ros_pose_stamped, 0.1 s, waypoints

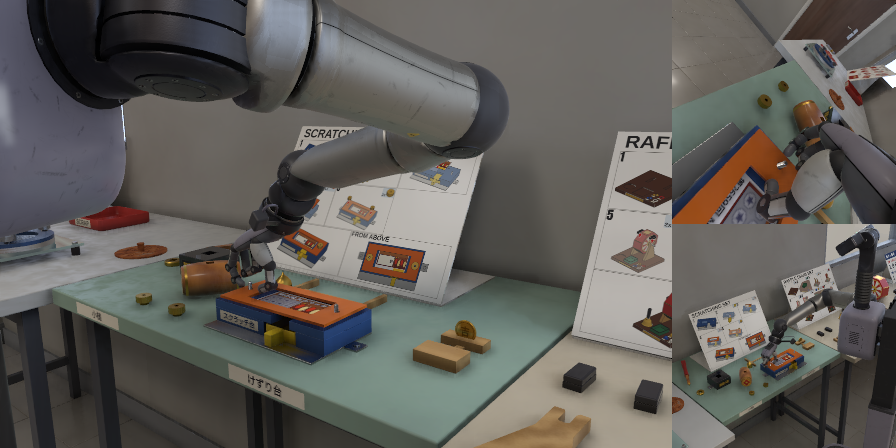R 460 13 39, -6 -1 -100, 33 94 -3, 21, tips 14 16 92, 14 60 92, 5 38 53, -8 37 47. Base. Camera -290 -397 315, 92 34 -20, 34 -94 -2
pose: {position: {x: 0.4597, y: 0.0131, z: 0.0385}, orientation: {x: -0.170, y: -0.985, z: 0.012, w: 0.031}}
gripper: {position: 0.0210}
thumb: {thumb_x: 0.0138, thumb_y: 0.0156, thumb_z: 0.0919}
index: {index_x: 0.0140, index_y: 0.0605, index_z: 0.0918}
middle: {middle_x: 0.0051, middle_y: 0.0378, middle_z: 0.0526}
ring: {ring_x: -0.0084, ring_y: 0.0368, ring_z: 0.0466}
base: {forward: 0.0000, left: 0.0000, turn_left: 0.000}

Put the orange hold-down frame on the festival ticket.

pose: {position: {x: 0.4597, y: 0.0131, z: 0.0390}, orientation: {x: -0.170, y: -0.985, z: 0.012, w: 0.027}}
gripper: {position: 0.0058}
thumb: {thumb_x: 0.0141, thumb_y: 0.0335, thumb_z: 0.0839}
index: {index_x: 0.0168, index_y: 0.0441, index_z: 0.0846}
middle: {middle_x: 0.0051, middle_y: 0.0378, middle_z: 0.0534}
ring: {ring_x: -0.0084, ring_y: 0.0354, ring_z: 0.0479}
base: {forward: 0.0001, left: -0.0007, turn_left: 0.000}
